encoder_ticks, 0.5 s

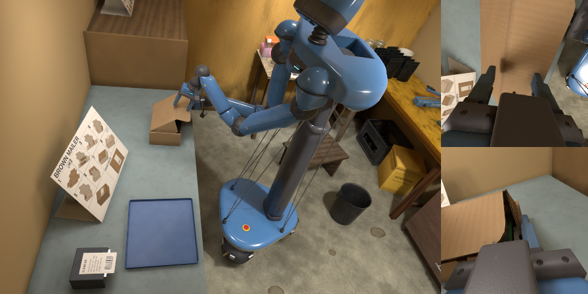R joints 7 -13 113 17 -20 -13, 569 -255 915, 98 -2 -17, -4 -100 -7, 26. L joints -42 37 91 -15 -110 -55, 552 -129 988, 37 0 -93, -93 -1 -37, 66. Torso joints 637. Base. Camera 582 1184 1983, -15 -71 -69, -99 6 16
2129,1896,3328,2240,1822,1899,26,1575,2464,3083,1874,793,1418,66,637,0,0,2048

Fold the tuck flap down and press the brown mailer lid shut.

2316,1864,3448,2518,1532,1555,23,1576,2465,3078,1874,799,1418,66,636,0,0,2048
